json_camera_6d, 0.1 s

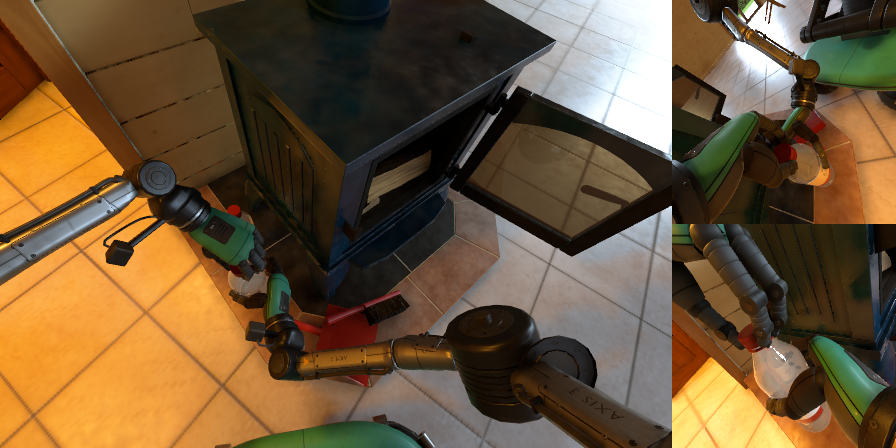R -199 117 649, -83 -18 53, 43 -80 41, 62, tips 15 8 124, 21 83 125, 4 87 125, -13 87 121, -28 83 109. L -185 84 562, -8 50 86, -93 -34 11, 23, tips 18 -28 124, 23 -64 125, 4 -67 126, -12 -59 122, -28 -61 110. Camera 978, 8 -49 -87
{"right": {"position": [-0.199, 0.117, 0.649], "rotation": [-0.352, -0.568, -0.744, 0.431, -0.804, 0.410], "gripper": 0.062, "thumb": [0.015, 0.008, 0.124], "index": [0.021, 0.083, 0.125], "middle": [0.004, 0.087, 0.125], "ring": [-0.013, 0.087, 0.121], "little": [-0.028, 0.083, 0.109]}, "left": {"position": [-0.185, 0.084, 0.562], "rotation": [-0.351, 0.795, -0.495, -0.933, -0.343, 0.111], "gripper": 0.023, "thumb": [0.018, -0.028, 0.124], "index": [0.023, -0.064, 0.125], "middle": [0.004, -0.067, 0.126], "ring": [-0.012, -0.059, 0.122], "little": [-0.028, -0.061, 0.110]}}

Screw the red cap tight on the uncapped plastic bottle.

{"right": {"position": [-0.198, 0.117, 0.649], "rotation": [-0.353, -0.566, -0.745, 0.420, -0.807, 0.415], "gripper": 0.063, "thumb": [0.015, 0.008, 0.124], "index": [0.021, 0.084, 0.125], "middle": [0.004, 0.088, 0.125], "ring": [-0.013, 0.089, 0.121], "little": [-0.027, 0.084, 0.109]}, "left": {"position": [-0.185, 0.085, 0.562], "rotation": [-0.184, 0.843, -0.506, -0.980, -0.199, 0.025], "gripper": 0.008, "thumb": [0.011, -0.060, 0.110], "index": [0.020, -0.044, 0.118], "middle": [0.005, -0.051, 0.119], "ring": [-0.012, -0.059, 0.122], "little": [-0.028, -0.061, 0.110]}}
